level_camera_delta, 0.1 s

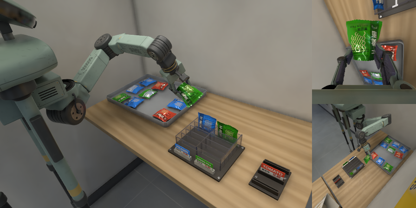R 67 427 797, 33 87 36, -79 46 -40, 57. Base. Camera 1438, -7 53 85, 99 12 0

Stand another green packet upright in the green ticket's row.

R526498455523531504499 B500500500
